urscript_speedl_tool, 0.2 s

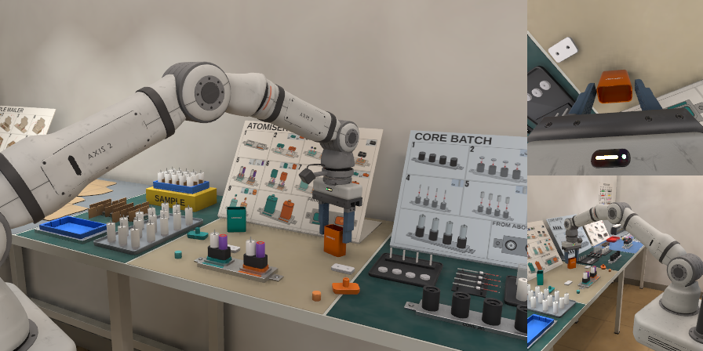R 166 360 1026, 0 100 0, -60 0 80, 63. Base. Camera 1208, 0 21 98, 100 0 0

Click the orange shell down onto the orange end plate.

speedl(in_tool([-0.002, 0.000, 0.001, 0.00, 0.00, 0.00]), a=5)
rq_move(110)
set_base([0.000, 0.000, 0.00])
